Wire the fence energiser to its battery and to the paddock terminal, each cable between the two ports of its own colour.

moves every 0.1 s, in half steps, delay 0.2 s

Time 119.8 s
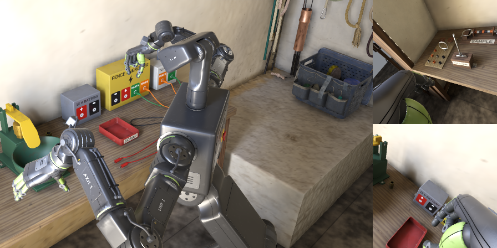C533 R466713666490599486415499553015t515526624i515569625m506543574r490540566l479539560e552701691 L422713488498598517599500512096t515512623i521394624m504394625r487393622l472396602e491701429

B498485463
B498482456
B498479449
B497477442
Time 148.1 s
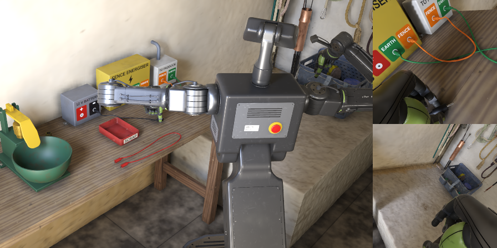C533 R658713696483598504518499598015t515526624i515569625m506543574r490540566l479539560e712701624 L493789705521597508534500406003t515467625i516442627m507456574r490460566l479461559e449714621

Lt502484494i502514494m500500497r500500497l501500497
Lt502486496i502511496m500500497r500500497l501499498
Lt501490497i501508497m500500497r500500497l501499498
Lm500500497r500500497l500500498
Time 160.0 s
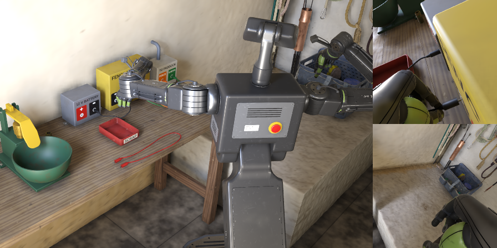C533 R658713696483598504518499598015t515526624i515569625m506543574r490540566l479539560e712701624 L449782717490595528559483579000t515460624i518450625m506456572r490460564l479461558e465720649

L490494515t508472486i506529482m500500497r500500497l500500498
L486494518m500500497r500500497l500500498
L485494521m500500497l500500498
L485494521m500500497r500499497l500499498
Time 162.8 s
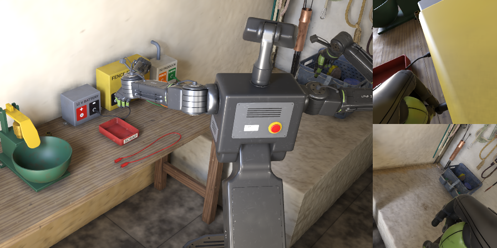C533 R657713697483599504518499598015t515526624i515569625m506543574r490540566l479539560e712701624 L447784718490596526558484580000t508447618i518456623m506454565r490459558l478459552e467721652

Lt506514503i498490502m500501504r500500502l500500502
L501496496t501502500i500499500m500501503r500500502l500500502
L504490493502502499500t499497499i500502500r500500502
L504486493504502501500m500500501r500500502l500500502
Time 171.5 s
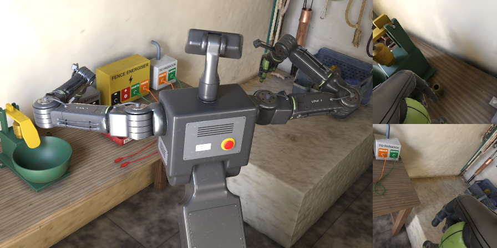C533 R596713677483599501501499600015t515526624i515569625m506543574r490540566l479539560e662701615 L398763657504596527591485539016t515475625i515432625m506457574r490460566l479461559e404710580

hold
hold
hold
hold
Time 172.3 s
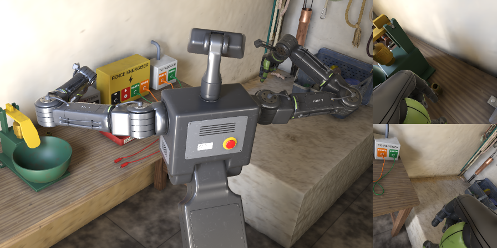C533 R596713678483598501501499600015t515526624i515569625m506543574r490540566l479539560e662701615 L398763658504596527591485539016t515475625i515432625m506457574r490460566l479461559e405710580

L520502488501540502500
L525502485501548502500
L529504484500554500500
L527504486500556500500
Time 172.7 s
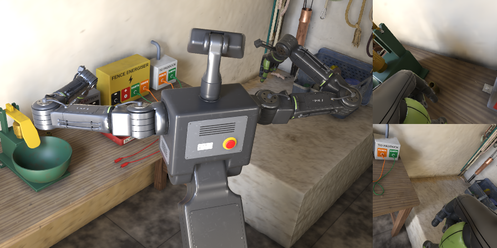C533 R596713678483598501501499600015t515526624i515569625m506543574r490540566l479539560e662701615 L402764656509596526598487516016t515475625i515432625m506457574r490460566l479461559e403710575

L527504486501556502500
L529504486501554502500
L529504486500554500500
L529504486502556499500
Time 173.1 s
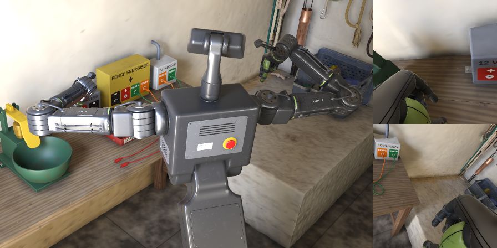C533 R596713678483598501501499600015t515526624i515569625m506543574r490540566l479539560e662701615 L408765653517597520596488475016t515475625i515432625m506457574r490460566l479461559e402709564

L529502486502556499500
L527502486502554501500
L527504486502554501500
L529506486500556500500
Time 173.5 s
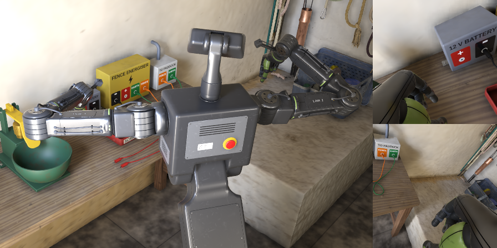C533 R596713677483598501501499600015t515526624i515569625m506543574r490540566l479539560e662701615 L415766649523597512578489438016t515475625i515432625m506457574r490460566l479461559e402707556

L529504486500556500500
L530502488502556501500
L529504486502556501500
L529504486502556499500
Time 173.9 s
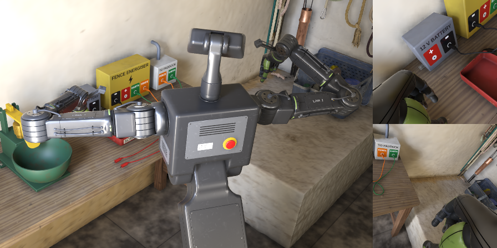C533 R596713677483598501501499600015t515526624i515569625m506543574r490540566l479539560e662701615 L422767646525597502546490412016t515475625i515432625m506457574r490460566l479461559e403706550

L529504486502556499500
L532504487502556499500
L532504487502556499500
L532504487502556499500e496498516
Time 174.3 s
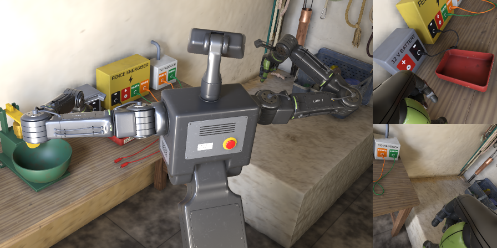C533 R596713677483598501501499600015t515526624i515569625m506543574r490540566l479539560e662701615 L428768643523597493507492401016t515475625i515432625m506457574r490460566l479461559e403706549

L532504487502556499500
L532502487504556499500
L531504485501556498500
L531502485501556498500
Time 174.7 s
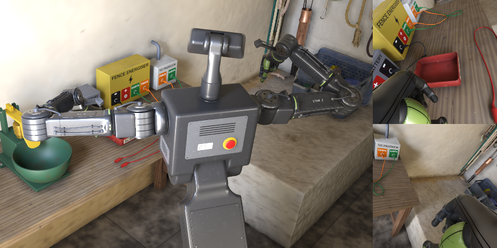C533 R596713677483598501501499600015t515526624i515569625m506543574r490540566l479539560e662701615 L435769640519597486466493406016t515475625i515432625m506457574r490460566l479461559e402706552

L531502485502556499500
L531502485502556499500
L532502487501556498500
L534500487501556498500
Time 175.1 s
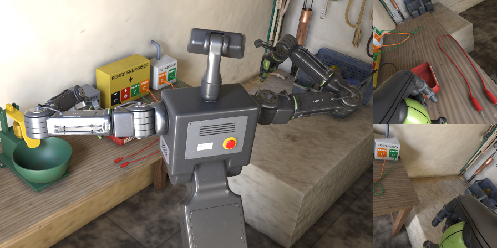C533 R596713677483598501501499600015t515526624i515569625m506543574r490540566l479539560e662701615 L442770637513597480431495428016t515475625i515432625m506457574r490460566l479461559e402708558

L533500485501554498500
L531502485501554498500
L531502485499556498500e507508548
L533502485499556498500e509508549
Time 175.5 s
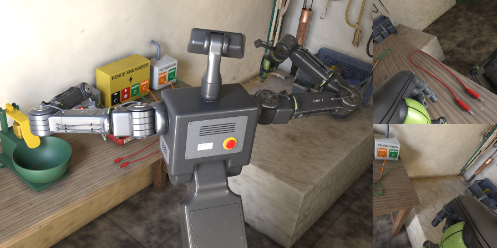C533 R596713678483598501501499600015t515526624i515569625m506543574r490540566l479539560e662701615 L448771634505597478408497462016t515475625i515432625m506457574r490460566l479461559e403711566

L533502483499554498500e511510549
L531504483501554498500e513512546
L531504483501556498500e513508548
L533506483499556498500
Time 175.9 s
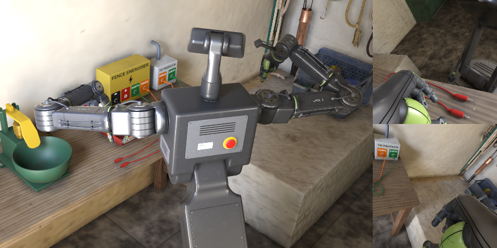C533 R596713678483599501501499600015t515526624i515569625m506543574r490540566l479539560e662701615 L455772630497597477400498503016t515475625i515432625m506457574r490460566l479461559e404714577

L533508483498554499500
L531510483499552498500
L527514484499550498500
L521520484499540498500
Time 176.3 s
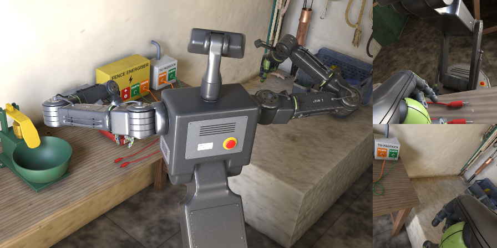C533 R597713678483598501501499600015t515526624i515569625m506543574r490540566l479539560e662701615 L462773627489597480410499543016t515475625i515432625m506457574r490460566l479461559e408716587

L513524486499530498500
L505522488500516500500
L500518492500506500500
hold
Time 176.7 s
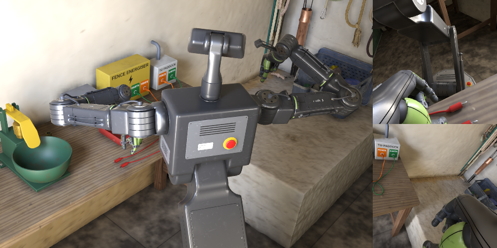C533 R597713678483598501501499600015t515526624i515569625m506543574r490540566l479539560e662701615 L465778625485597483425500566016t515475625i515432625m506457574r490460566l479461559e412720594

hold
hold
L496504493
L494512485
L492524477
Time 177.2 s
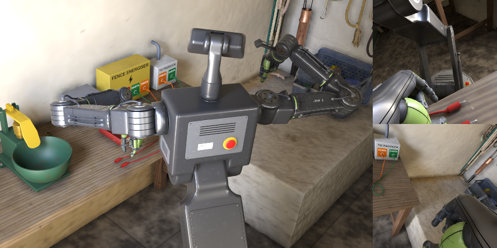C533 R597713678483598501501499600015t515526624i515569625m506543574r490540566l479539560e662701615 L465780624485597483426500567016t515475625i515432625m506457574r490460566l479461559e412721595

L491532475
L494534479
L496530486e499504496
L496520493
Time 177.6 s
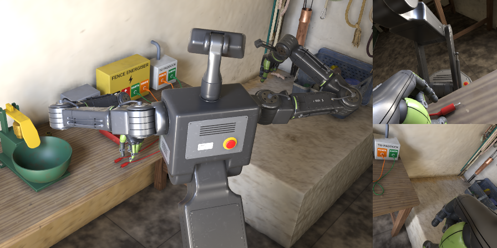C533 R597713678483598501501499600015t515526624i515569625m506543574r490540566l479539560e662701615 L464785620485597483426500567016t515475625i515432625m506457574r490460566l479461559e411722591

L498510499
L499504498
L499502498
L499500498
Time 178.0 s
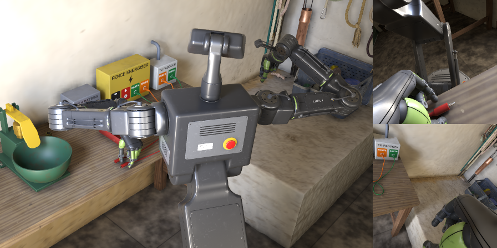C533 R597713678483598501501499600015t515526624i515569625m506543574r490540566l479539560e662701616 L463790619485597483426500567016t515475625i515432625m506457574r490460566l479461559e411723591

hold
Lt499495500i500504500
Lt500495500
Lt500494500i500504500
Lt500494499i501504500
Lt499494499i500504500
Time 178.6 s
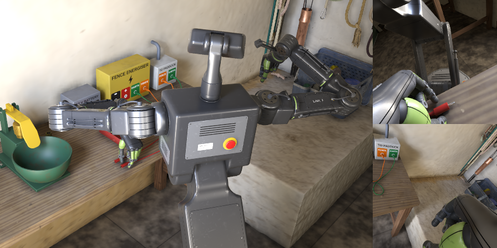C533 R597713678483598501501499600015t515526624i515569625m506543574r490540566l479539560e662701616 L464790619485597484426500567012t515472625i515434625m506457574r490460566l479461559e411723591

Li500504500
Lt500497500i500504500
Lt500497500i501505500
Lt500497500i501505500
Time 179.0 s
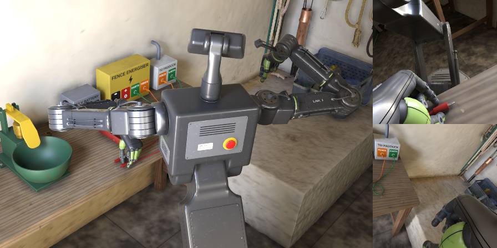C533 R597713678483598501501499600015t515526624i515569625m506543574r490540566l479539560e662701616 L464790619485597483426500567004t515466624i515439625m506457574r490460566l479461559e411723591

Lt501496499i501505499
Lt501488496i502512495m500500497r500500498l500500498
Lt502480492i503520491r500500497
Lt502479491i503520491m500500497r500500497l501500497
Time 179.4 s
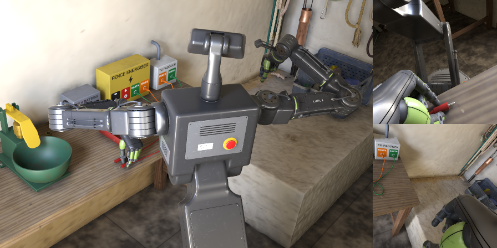C533 R597713678483598501501499600015t515526624i515569625m506543574r490540566l479539560e662701616 L464790619485597483426500567002t515466625i516441626m506457574r490460566l479461559e411723591

Lt502478491i504521491m500500497r500500497
Lm500500497r500500497l501499498
Lm500500497r500500497l500500498
Lm500500497r500500497l500500498
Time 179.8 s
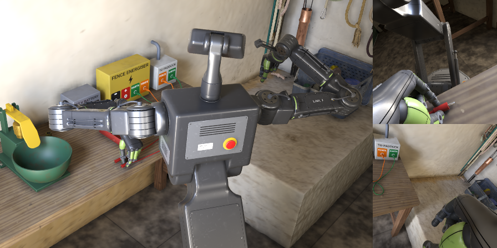C533 R597713678483598501501499600015t515526624i515569625m506543574r490540566l479539560e662701616 L464790619485597483426500567000t515464624i516443625m507456570r490460562l479461556e411723591

hold
Lm500500497r500499498l500499498
hold
Lm500500497r500499498l500499498
hold
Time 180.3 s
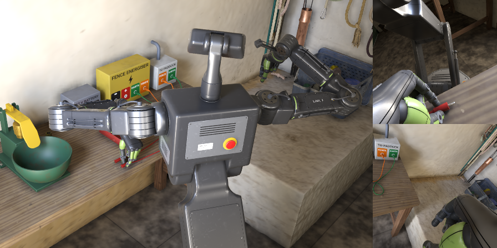C533 R597713678483598501501499600015t515526624i515569625m506543574r490540566l479539560e662701616 L464790619485597483426500567000t515464624i516443625m507456565r490460558l479460553e411723591

hold
Lm500499499r499499499l500499499
hold
hold
Lr500498500
hold
L498500499
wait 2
L498494499
L498486501
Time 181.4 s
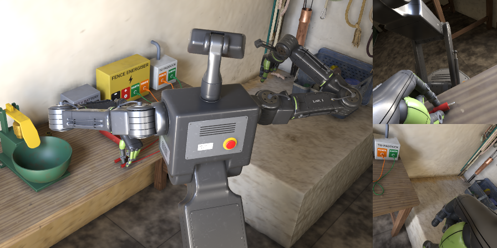C533 R597713678483598501501499600015t515526624i515569625m506543574r490540566l479539560e662701616 L464790619485597483426500567000t515464624i516443625m507455563r490457556l478458551e411723591

L499476502500492500500
L495472505500484500500
L492472508501472502500
L489476511501460502500
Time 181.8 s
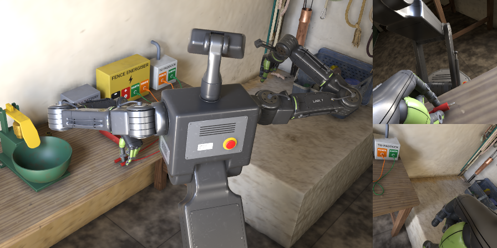C533 R597713678483598501501499600015t515526624i515569625m506543574r490540566l479539560e662701616 L463788619485597483424500565000t515464624i516443625m507455563r490457556l478458551e410722590

L485482514501452502500
L484484517502448501500
L484484519502446501500
L484484519501446502500t504479492
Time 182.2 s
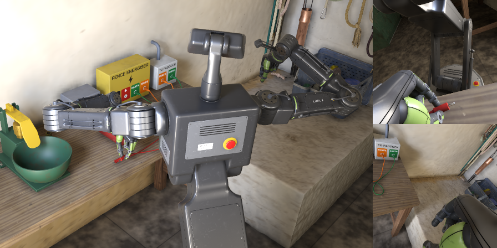C533 R597713678483598501501499600015t515526624i515569625m506543574r490540566l479539560e662701616 L461783622489597480409499542000t515464624i516443625m507455563r490457556l478458551e408720584

L484486517501446502500
L484486517501446502500e489482459
L484486517501446502500e489476461
L484486517501446502500e491480461
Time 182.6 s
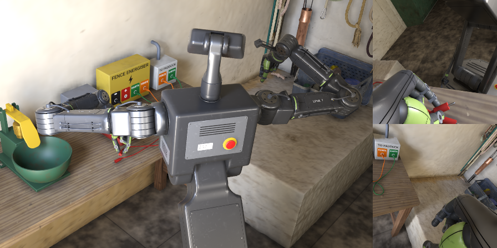C533 R596713678483598501501499600015t515526624i515569625m506543574r490540566l479539560e662701616 L458779626497597477400497503000t515464624i516443625m507455563r490457556l478458551e405717575

L484484517499448502500
L484484517499448502500
L484484517501446502500
L484486517501446502500
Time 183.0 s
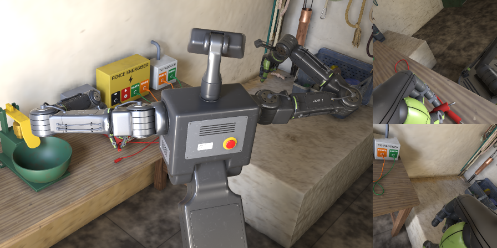C533 R596713678483598501501499600015t515526624i515569625m506543574r490540566l479539560e662701615 L455777630505597477407496464000t516464624i516443625m507455563r490457556l478458551e403713567

L484488517499446502500
L484490517499446502500
L484492519499446502500
L484494519499446502500
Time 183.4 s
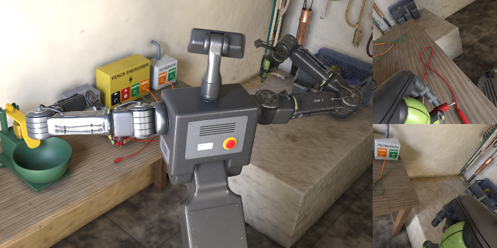C533 R596713677483598501501499600015t515526624i515569625m506543574r490540566l479539560e662701615 L452774634512597480429494430000t516464624i516443625m507455563r490457556l478458551e402710560

L484494519498446501500
L484494519498446501500
L482498519498446501500
L482498519498446501500
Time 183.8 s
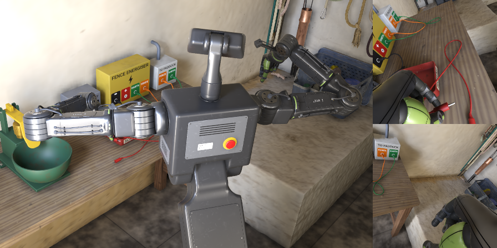C533 R596713677483598501501499600015t515526624i515569625m506543574r490540566l479539560e662701615 L449772638518597485462493408000t516464624i516443625m507455563r490457556l478458551e402709555

L484498519498446501500
L484498519498444501500
L485498521498444501500
L483500521498444501500e498502521
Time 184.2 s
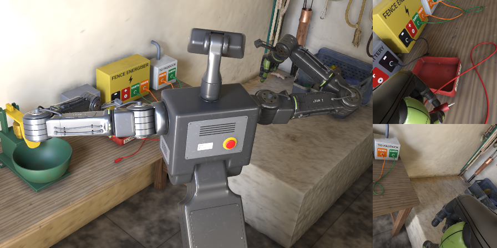C533 R596713677483598501501499600015t515526624i515569625m506543574r490540566l479539560e662701615 L445772643523597492501491400000t516464624i516443625m507455563r490457556l478458551e402709554

L484500519498446501500
L484498519498446501500
L484498519498446499500
L485500521498446499500
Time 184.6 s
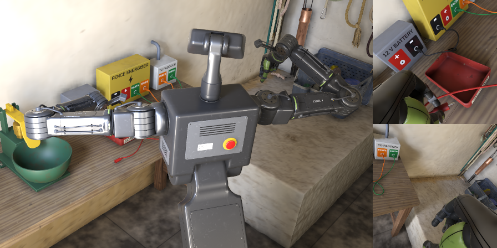C533 R596713677483598501501499600015t515526624i515569625m506543574r490540566l479539560e662701616 L442772647525597501541490409000t516464624i516443625m507455563r490457556l478458551e402710559

L485500521498446501500
L484500519498446501500
L484498519498446499500
L486498518499444498500
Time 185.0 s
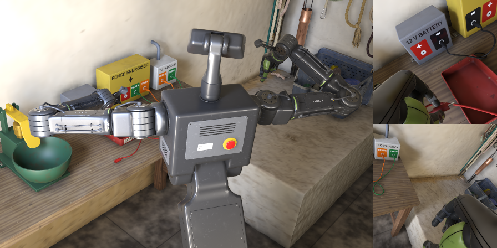C533 R596713677483598501501499600015t515526624i515569625m506543574r490540566l479539560e662701616 L438772652524597509573488433000t516464624i516443625m507455563r490457556l478458551e403713567

L486500518500446500500
L487502520500446500500
L487504520499446498500e519512553
L489506520499446498500e521510554
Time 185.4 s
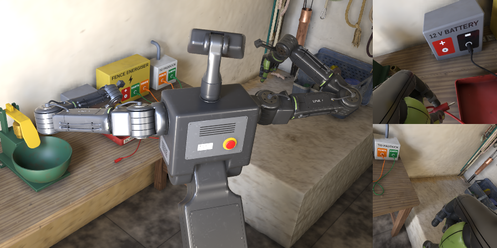C533 R596713678483598501501499600015t515526624i515569625m506543574r490540566l479539560e662701616 L435772657519597517594487468000t516464624i516443625m507455563r490457556l478458551e405717578

L487506520500446500500
L488508518500446500500
L488506518499446498500
L488506518499448498500
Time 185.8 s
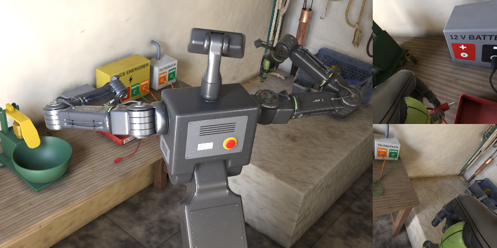C533 R596713678483599501501499600015t515526624i515569625m506543574r490540566l479539560e662701615 L432774662512596524599485508000t516464624i516443625m507455563r490457556l478458551e409720589

L489506520502448499500
L489508520502446499500e528510542
L487508520502450499500
L483508521502456499500
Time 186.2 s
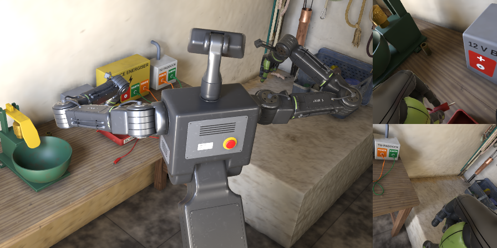C533 R596713678483598501501499600015t515526624i515569625m506543574r490540566l479539560e662701615 L429775666504596527587484546000t516464624i516443625m507455563r490457556l478458551e415724598

L481512520500468500500
L480514518500482500500
L483510513502492499500
L488506509
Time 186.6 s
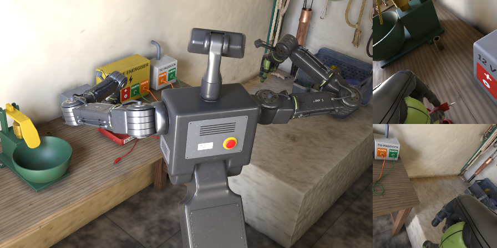C533 R597713678483598501501499600015t515526624i515569625m506543574r490540566l479539560e662701615 L425778671495596527568483571000t516464624i516443625m507455563r490457556l478458551e421726606

L493504504
hold
hold
hold
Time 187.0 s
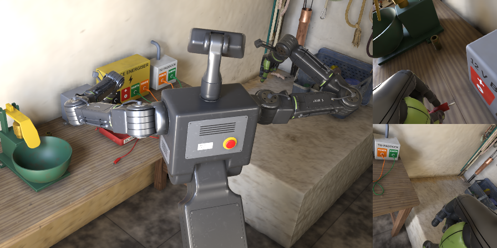C533 R597713678483598501501499600015t515526624i515569625m506543574r490540566l479539560e662701615 L423780674495596527565483574000t516464624i516443625m507455563r490457556l478458551e422726607

L494496502500498500500
L489496505
L481496514500498500500
L475494521500496500500
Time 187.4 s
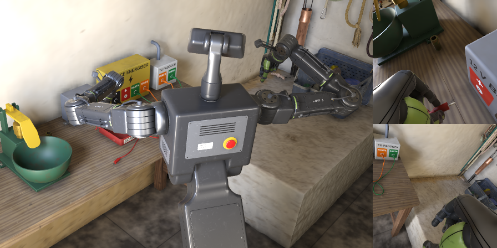C533 R597713678483598501501499600015t515526624i515569625m506543574r490540566l479539560e662701615 L422780674494596527565483574000t516464624i516443625m507455563r490457556l478458551e422726608

L473494524500496500500
L476496519500496500500
L483496513
L489496507
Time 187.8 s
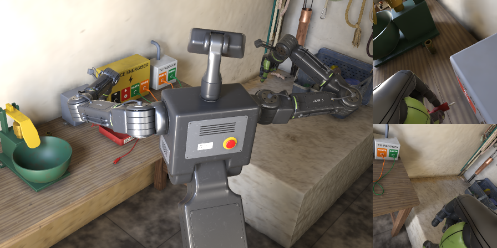C533 R597713678483598501501499600015t515526624i515569625m506543574r490540566l479539560e662701615 L417779679494596526563483576000t516464624i516443625m507455563r490457556l478458551e424725611

L494498502502500499500
hold
L499498496
hold
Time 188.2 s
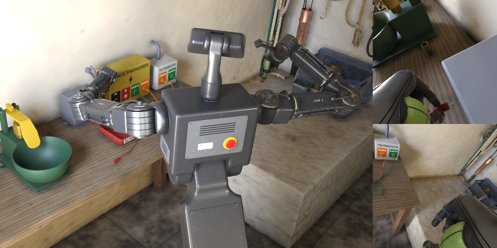C533 R597713678483598501501499600015t515526624i515569625m506543574r490540566l479539560e662701615 L415779681494596527562482576000t516464624i516443625m507455563r490457556l478458551e426724612

hold
hold
L498498501
L494498502
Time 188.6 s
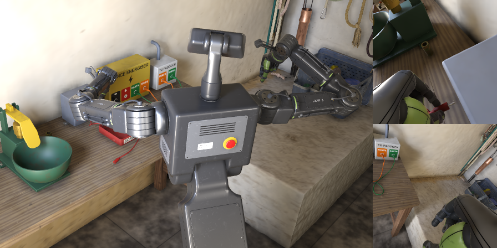C533 R597713678483598501501499600015t515526624i515569625m506543574r490540566l479539560e662701615 L415779680494596527562482576000t516464624i516443625m507455563r490457556l478458551e425724612

L493498504
L491498505
L491498507
L491498507
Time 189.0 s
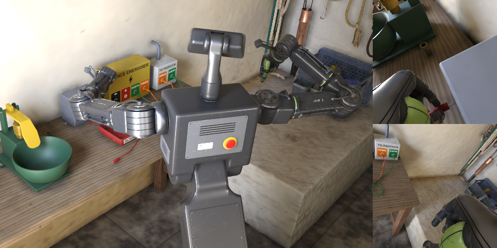C533 R597713678483598501501499600015t515526624i515569625m506543574r490540566l479539560e662701615 L414779681494596527562482576000t516464624i516443625m507455563r490457556l478458551e426724613

L493500504
L494498502
hold
hold
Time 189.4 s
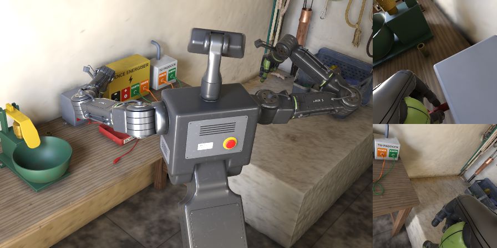C533 R597713678483598501501499600015t515526624i515569625m506543574r490540566l479539560e662701615 L413779683494596527562482576000t515463624i516443625m507455563r490457556l478458551e427723614

hold
L496500501
hold
L495498504
